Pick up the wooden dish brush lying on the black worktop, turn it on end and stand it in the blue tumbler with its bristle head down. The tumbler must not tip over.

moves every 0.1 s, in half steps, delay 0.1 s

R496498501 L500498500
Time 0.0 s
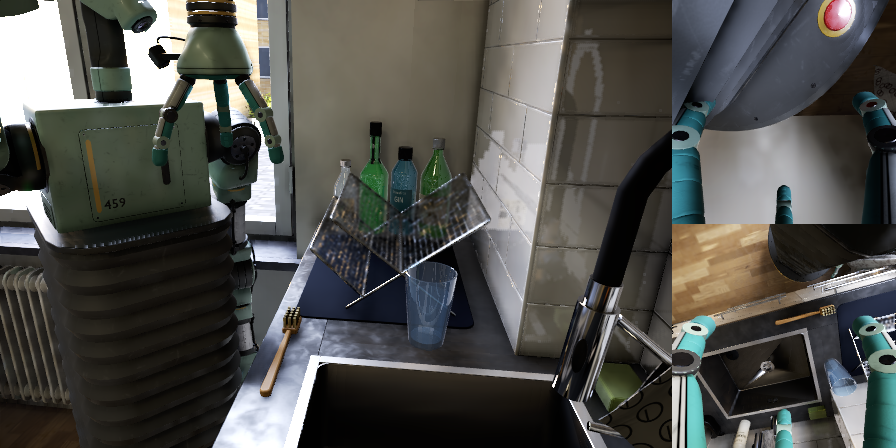C520 R463531406500600500578500563142t500418647i571541647m429541647e404488373 L448757502508599491465512593142t500582647i571459647m429459647e434630522

hold
hold
hold
L498498501
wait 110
R500506500500492500500t500505500i496498500m504498500
R504518499500482500500t500512500i490494500m510494500
R507534496500470500500i490494500m510494500
R509546495500462500500t500510499i491495499m509495499
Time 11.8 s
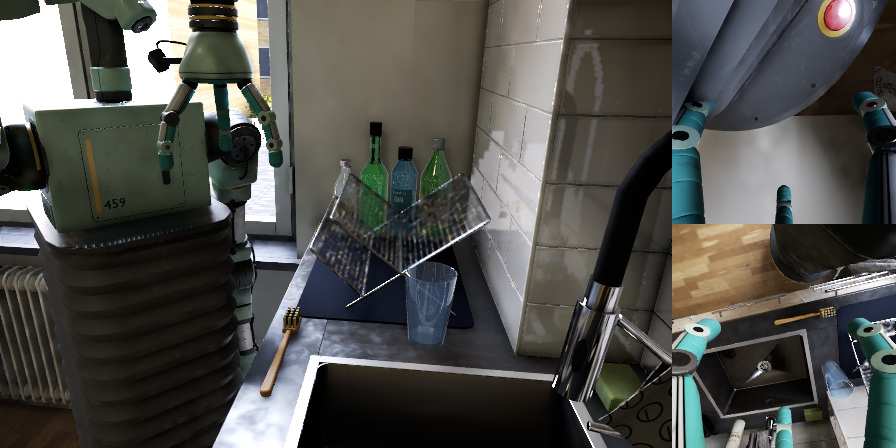C520 R464533406499600500573500568132t500426647i564537647m436537647e404488372 L448757502508599490465512593142t500582647i571459647m429459647e434630522

R510552493500456500500t500507500i491495500m509495500
R510552493499454498500t500506500i490495500m510495500
R510552493499452498500t500505500i490494500m510494500
R509552495499452498500t500506500i490494500m510494500
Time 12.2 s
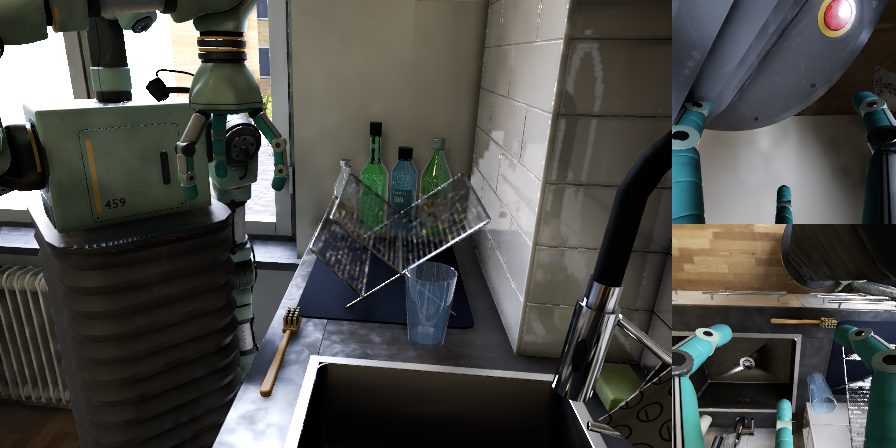C520 R466542405500600500553500585109t500435647i553531647m447531647e407493370 L448757502508599491465512593142t500582647i571459647m429459647e434630522

R509552495500452500500t500507500i490494500m510494500
R509552495500454500500t500508500i490494500m510494500
R509552495500454500500t500508500i490494500m510494500
R507550496500454500500t500508500i490494500m510494500
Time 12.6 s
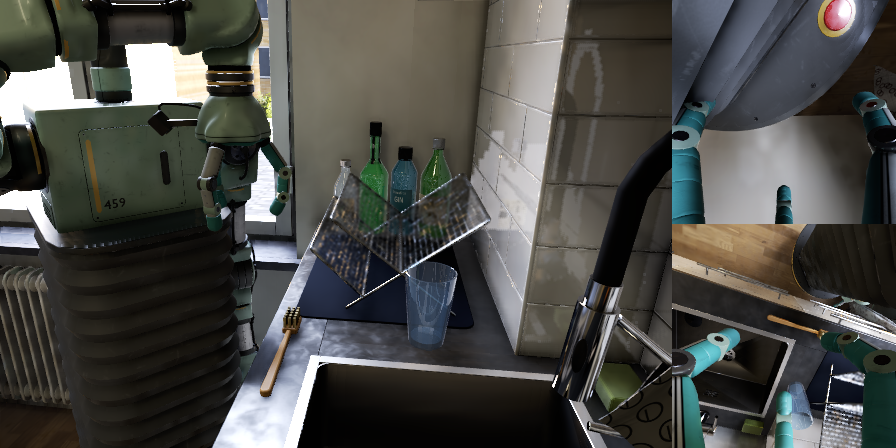C520 R468552404500600500527500596086t500444647i542524647m458524647e409499367 L448757502508599491465512593142t500582647i571459647m429459647e434630522

R507550496500452500500t500509500i490494500m510494500
R507550496500452500500t500509500i494497500m506497500
R507550496500454500500t500512500i495497500m505497500
R507550496499454498500t500512500i496498500m504498500
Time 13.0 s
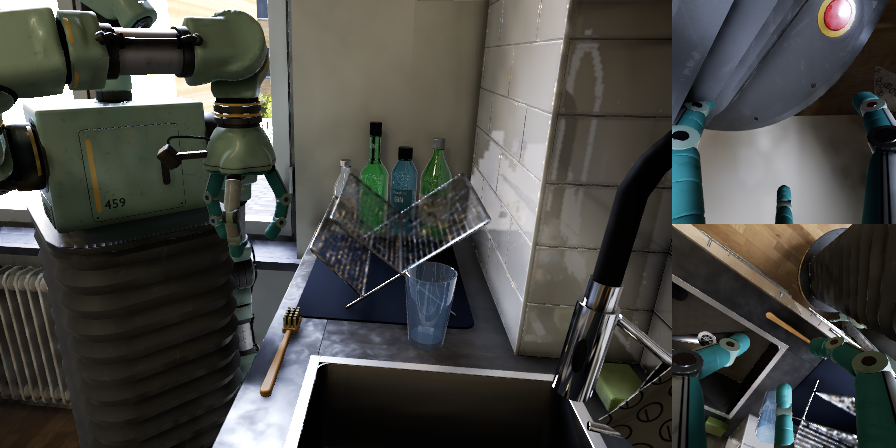C520 R470561403499600500498500600064t500454647i532518647m468519647e411504366 L448757502508599491465512593142t500582647i571459647m429459647e434630522

R505550496499454498500t500505500i498499500m502499500
R505548496499452498500t500508498i487492496m513492496
R503548497500454500500t500504500i499499500m501499500
R503548497500454500500t500510498i489494497m511494497
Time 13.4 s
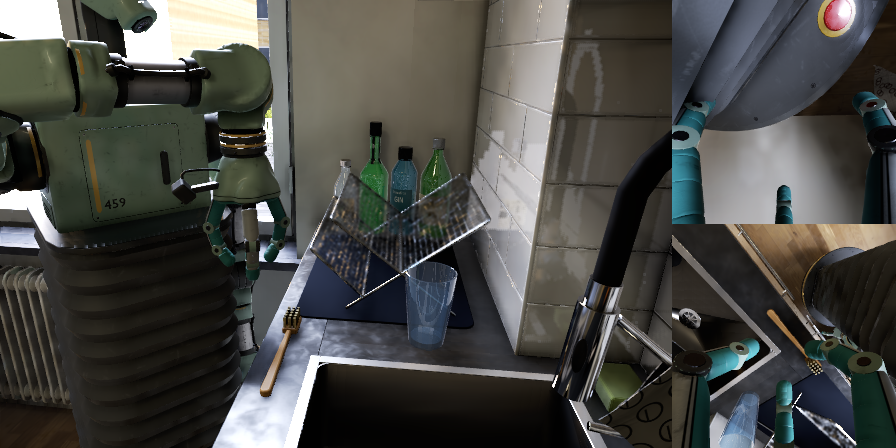C520 R472571402500600500467500594043t500466646i523513645m477513645e413510364 L448757502508599491465512593142t500582647i571459647m429459647e434630522

R504548499500454500500t500501501i505503502m495503502
R503548497500452500500
R504546499500452500500
R501546498500452500500
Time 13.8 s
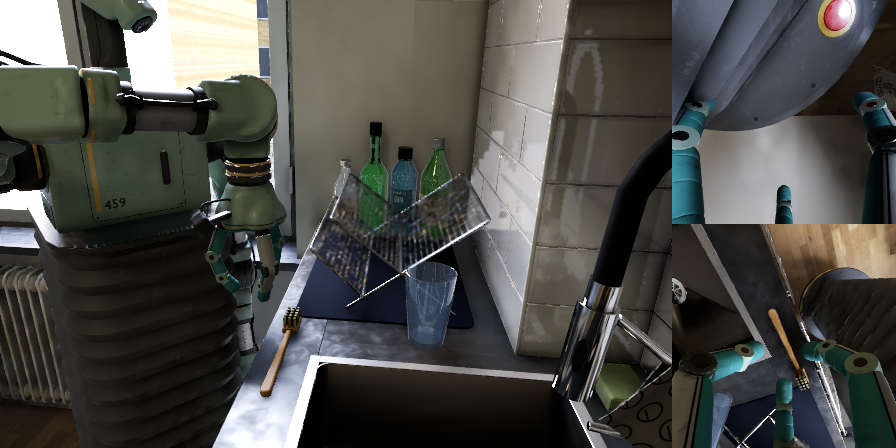C520 R473580401500600500441500581047t500468647i527516647m473516647e415515363 L448757502508599491465512593142t500582647i571459647m429459647e434630522

R502546499499454498500
R502546499499454498500
R502548499500454500500
R501546498500454500500
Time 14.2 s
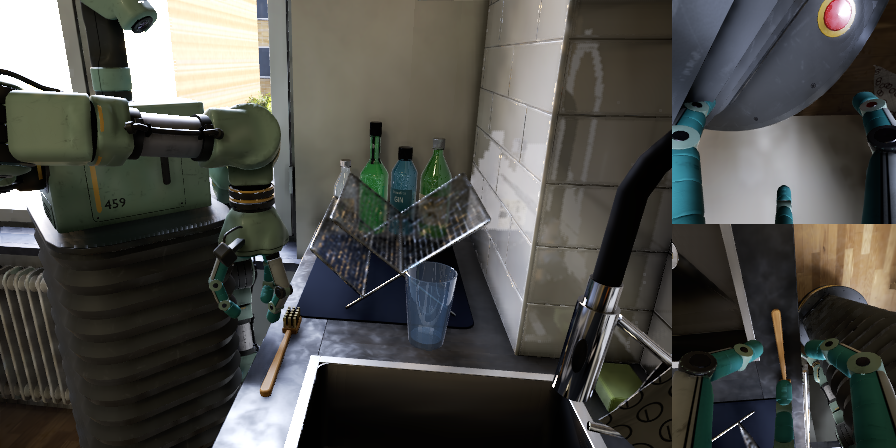C520 R474588401500600500423500564049t500467647i528516647m472516647e416518363 L448757502508599491465512593142t500582647i571459647m429459647e434630522

R499546498500454500500
R499544498499454498500
R498544501499452498500
R498544501500454500500
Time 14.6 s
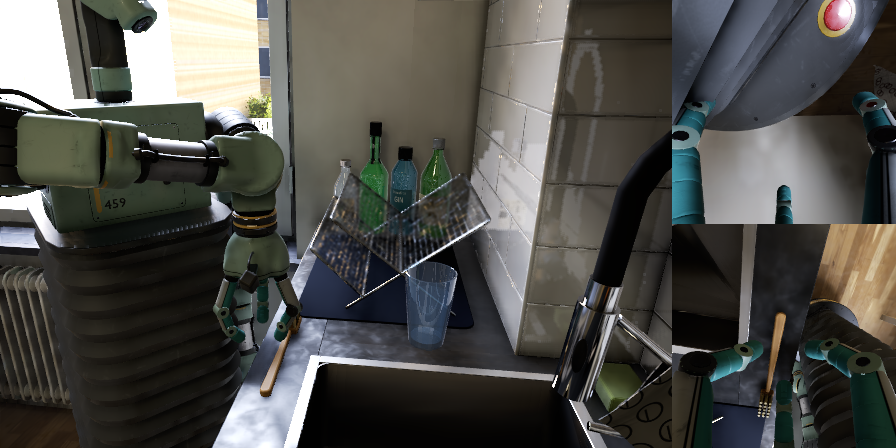C520 R474596401500600500408500540049t500467647i528516647m472516647e417523363 L448757502508599491465512593142t500582647i571459647m429459647e434630522

R498538501500458500500
R499532498500466500500
R498524501500474500500
R498516501500482500500
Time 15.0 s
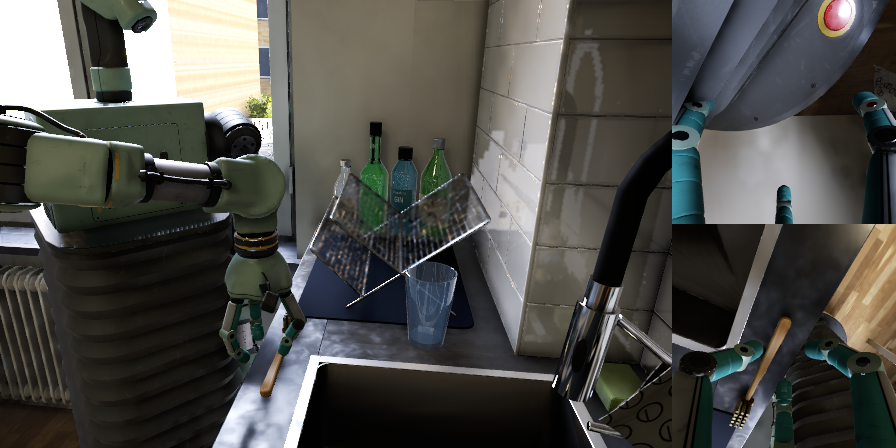C520 R474603401500600500401500516049t500467647i528516647m472516647e418527363 L448757502508599491465512593142t500582647i571459647m429459647e434630522

R496508501500490500500
hold
hold
hold
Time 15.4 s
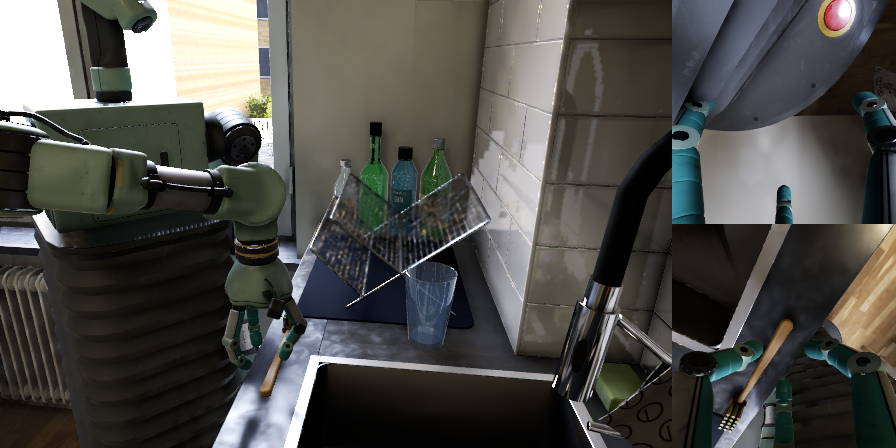C520 R474605401500600500400500510049t500467647i528516647m472516647e418528363 L448757502508599490465512593142t500582647i571459647m429459647e434630522

hold
hold
R496496501
R496494501
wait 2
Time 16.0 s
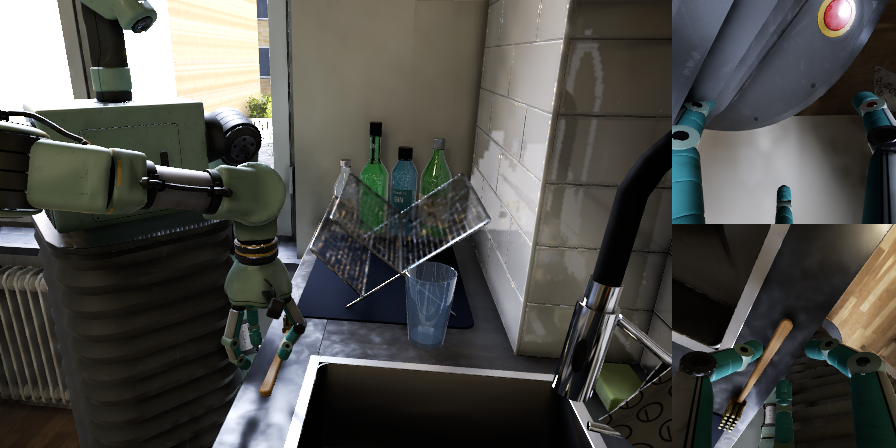C520 R474605401500600500400500510049t500467647i528516647m472516647e418528363 L448757502508599491465512593142t500582647i571459647m429459647e434630522

hold
hold
hold
hold
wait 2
